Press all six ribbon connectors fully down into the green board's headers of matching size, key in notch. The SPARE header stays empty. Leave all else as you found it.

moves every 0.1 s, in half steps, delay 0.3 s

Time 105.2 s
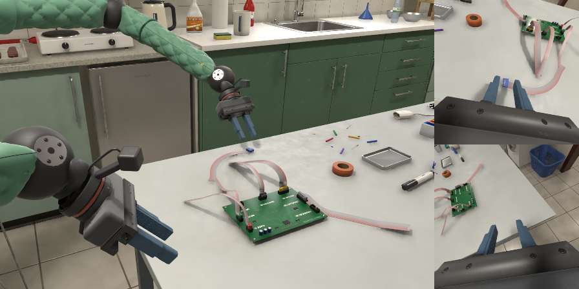C525 R485596355568571517524500403041e363529255 L526625514537564433411503454030e402545611

L506486506495540494500
L508488507497540495500
L510490509497538495500e552516455
L510490509497538497500
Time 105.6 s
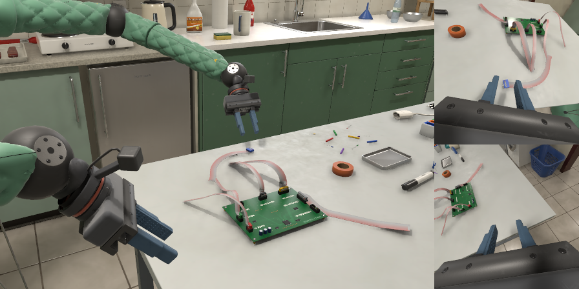C525 R485596355569571517524500403041e363529255 L527622515519561423402506481034e404552609

L510492509497538497500
R498496499 L508494509497538497500
L508498509495538496500
L510498509495538496500
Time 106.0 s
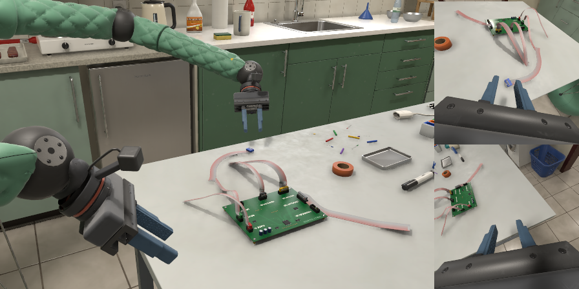C525 R485596355569571517524500403041e363529255 L529620517496559419401509512034e414555600

L510502509496538499500
L508504509496538499500
L505506506496538499500
L504506508496540499500
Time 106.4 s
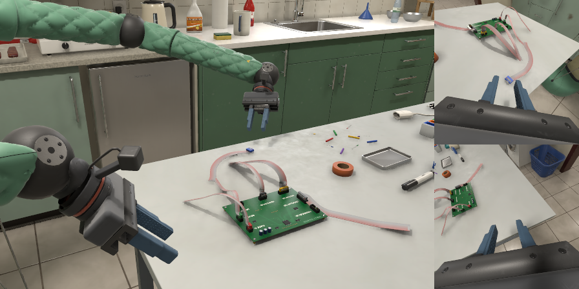C525 R485596355569571517524500403041e363529255 L532621520475556421408512538034e424559589

L504508508496538499500
L503508505496534499500
L499504502498520499500
hold
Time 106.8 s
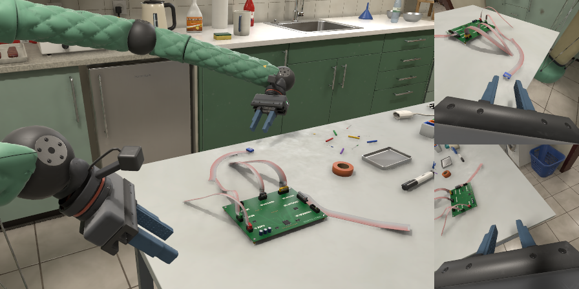C525 R485596355568571517524500403041e363529255 L533622521457554428420515558034e432561578

L495498503
hold
R497498501 L492502493503504499497
L483514474509512499500
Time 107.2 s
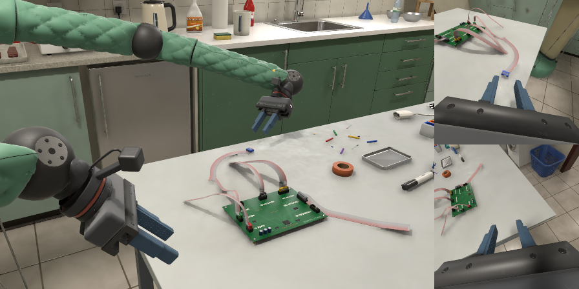C525 R485596355568571517524500403041e363529255 L534624522449553432428516567034e438562568

L476524461514520496500e524502457
R498498499 L473530458516524496500e525498451
L473526465514522496500
L479522475508514496500
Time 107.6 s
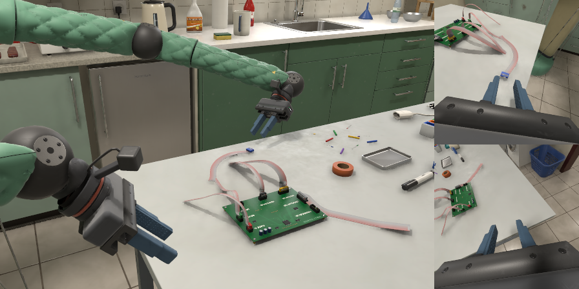C525 R485596355569571517524500403041e363529255 L531627517444557440434513574031e440561566

L483516486503506499500
L488512492
R499496502 L493506496
L496500499
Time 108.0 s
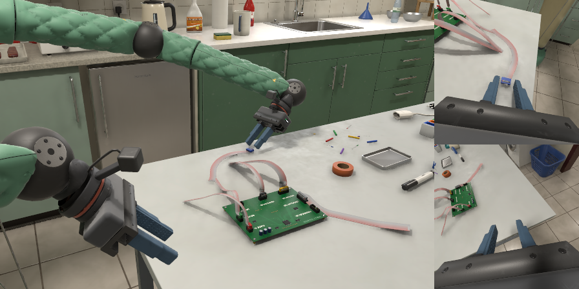C525 R485596355569571517524500403041e363529255 L527632512439562450442509581031e441561565

hold
L498496499501500498469
hold
L497496501500500500500
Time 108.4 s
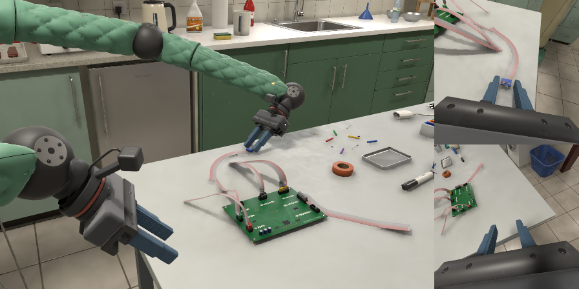C525 R485596355569571517524500403041e363529255 L527634511439561450442509581031e441561564

hold
R497498501
hold
L496494501
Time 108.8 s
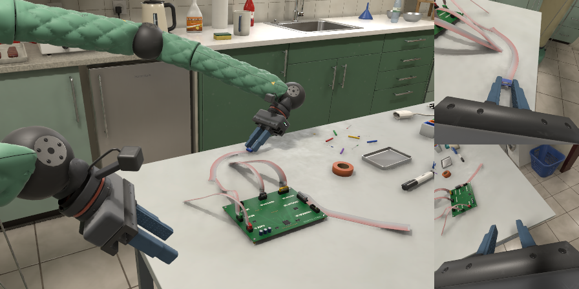C525 R485596355569571517524500403041e363529255 L527633511439562450443509581021e441561564

L496486501
L497476501
L498466499
L498466499
L497478501
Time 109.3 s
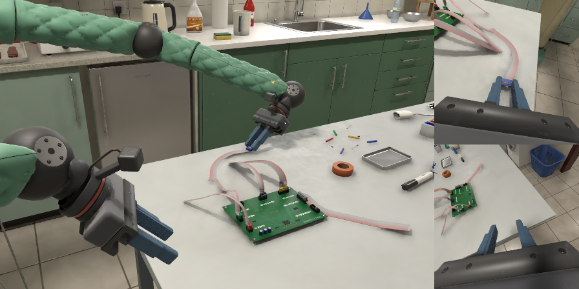C525 R485596355569571517524500403041e363529255 L527631511439562450442509581021e440560565

hold
hold
hold
hold
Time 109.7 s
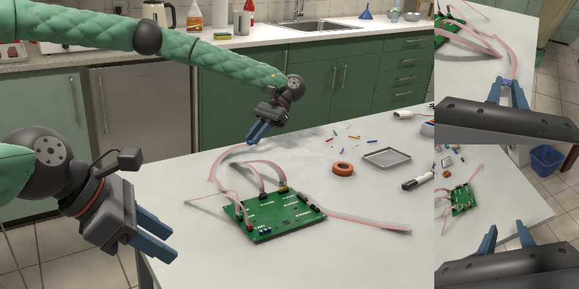C525 R485596355569571517524500403041e363529255 L527627511439562450443509581021e440558567

hold
L496496499
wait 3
L501464503510502488500
L506432502517502478500
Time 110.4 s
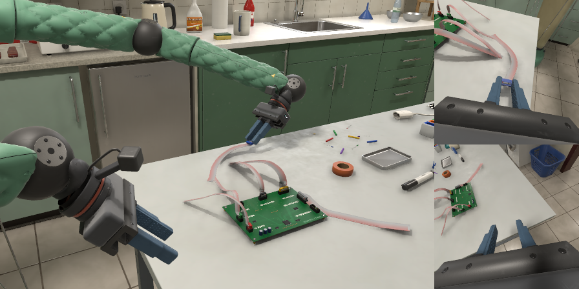C525 R485596355569571517524500403041e363529255 L526627511439562450443509581021e440558567

L512408502522502469500
L513414498522504471500e501436511
Re515498505 L521410492524504470500e506432500
L525414487524502470500e511438491
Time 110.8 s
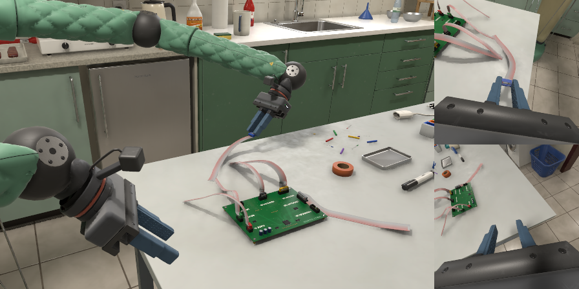C525 R485596355569571517524500403041e363529255 L528617511447574458445508583021e438549573

R500496500 L529416482522502469500
L531422480522502469500
L535422473522502469500
L538426466522504469500
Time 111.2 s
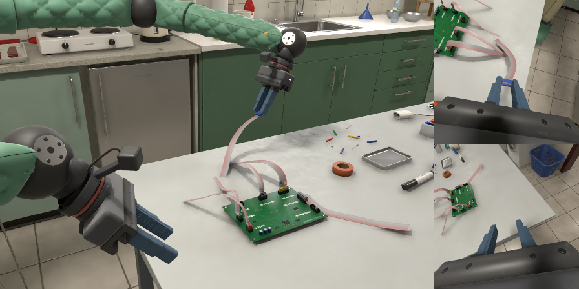C525 R485596355569571517524500403041e363528255 L532601509462588471447506585021e437538576

L542434459523504467500
L544440453521502467500
L544448447520502469500e528458442
L544456440520502469500
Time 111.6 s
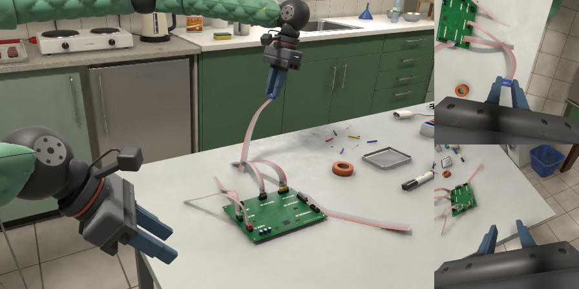C525 R485596355569571517524500403041e363528255 L542585502485598488451503587021e439524572

L543464436521502467500
L540472431519502466500
L538482426519502466500
L538486424519500466500
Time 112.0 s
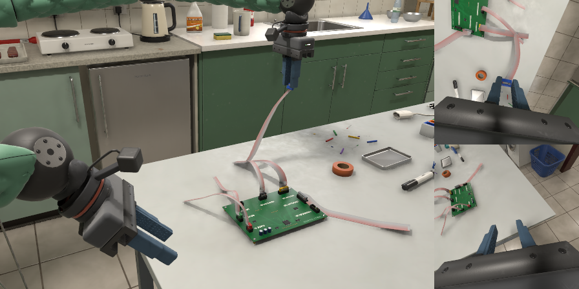C525 R485596355569571517524500403041e363529255 L550576491505600501452501588021e442517565

L538494424519500466500
L540500424519502466500
L541506429519502466500
L545512428516502467500
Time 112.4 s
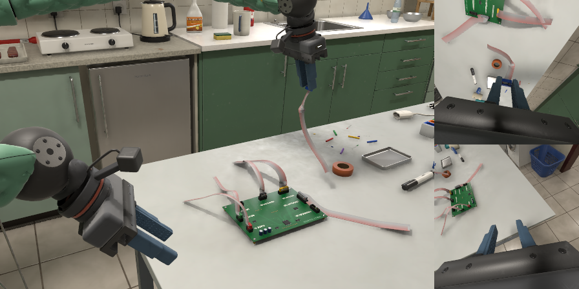C525 R485596355569571517524500403041e363528255 L560573473531594517453500588021e449510550

R499496504 L550528432512502474500
L555544437507500485500
L552568447
L541584454501500496500
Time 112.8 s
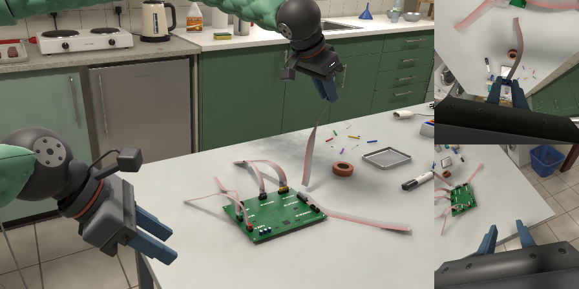C525 R485596354569571517524500403041e363528255 L570576458550582526454500589021e454511534

L518596462
L495600463
L473596466
L456596466
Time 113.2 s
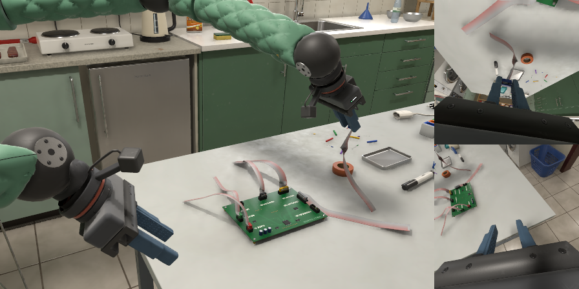C525 R485596355568571517524500403041e363528255 L579593447553580528454499589021e458522517

L446592464
L442584463
L440570465499500502500
L437560466
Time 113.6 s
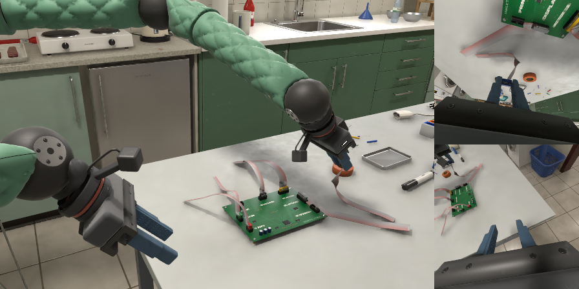C525 R485596355569571517524500403041e363528255 L572614439553580528454500589021e459531514

L449536474
L464522482
L481506494
L492500500
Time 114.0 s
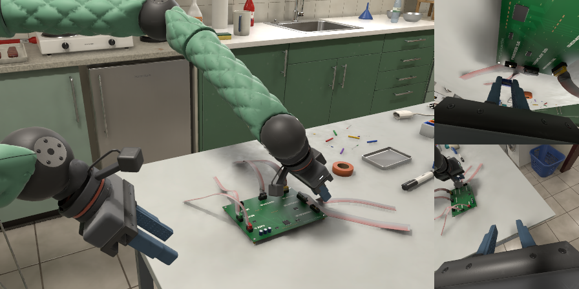C525 R485596355569571517524500403041e363528255 L560626432553580528454499589021e459536512

hold
hold
hold
L496498501494500505500
L496500501488500511500
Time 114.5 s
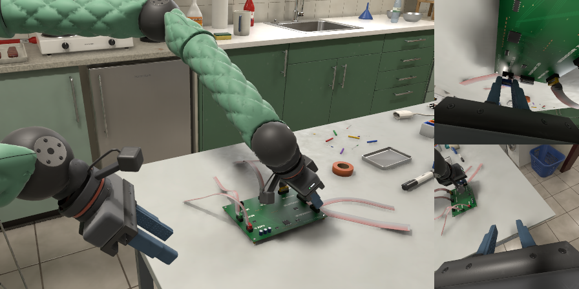C525 R485596355569571517524500403041e363528255 L558628431552580528454499589021e459536512

L496500501485500514500
L496502501487500515500
L497504501
L497506501497500503500
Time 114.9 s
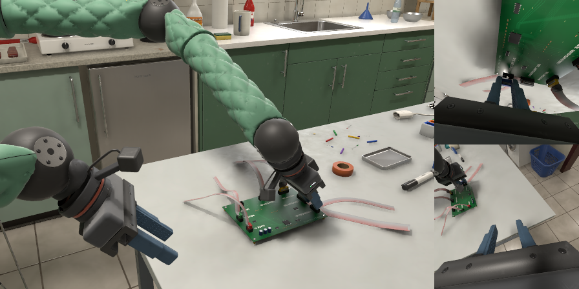C525 R485596355569571517524500403041e363528255 L558628430547585523454502589021e459538514

L497504501
L497502503
hold
hold
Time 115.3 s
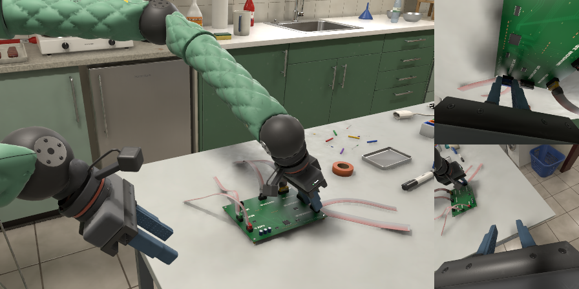C525 R485596355569571517524500403041e363528255 L557629430544588520454503589021e459539515

hold
L499500502
L499498502
L499498504
L498498506
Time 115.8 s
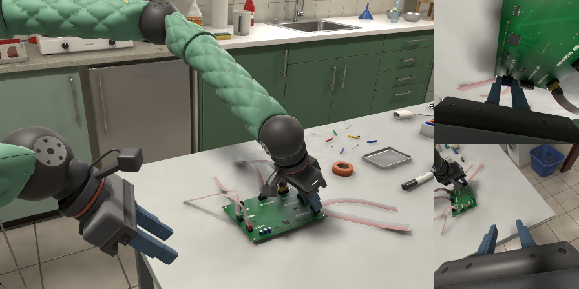C525 R485596355569571517524500403041e363528255 L557629430544588520454503589021e459539515

L498498506502500501500
L499498504
L499500502503500503500
L501500503504500501500
